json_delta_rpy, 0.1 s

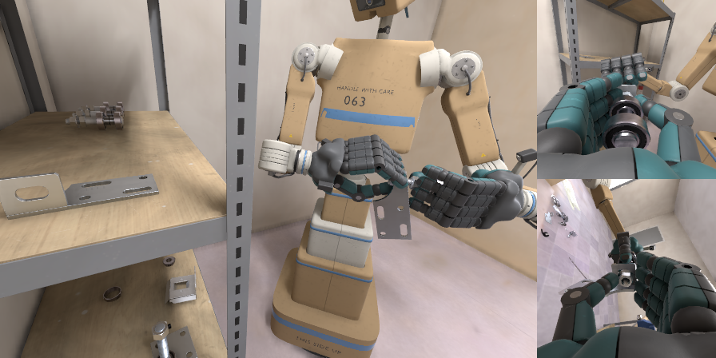R 454 46 445, -9 99 -6, 30 9 95, 29, tips 0 -28 180, 43 27 184, 14 27 184, -14 27 184, -43 27 184. L 446 123 442, 8 -99 7, -99 -7 14, 17, tips 0 25 177, 43 -18 183, 14 -18 183, -14 -18 183, -43 -18 183. Camera 1021 -76 648, -88 -25 -40, -30 95 7

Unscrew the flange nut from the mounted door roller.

{"right": {"grip": 0.05, "ring": {"ring_x": 0.0, "ring_y": -1.7, "ring_z": -0.5}}, "left": {"grip": 0.01}}
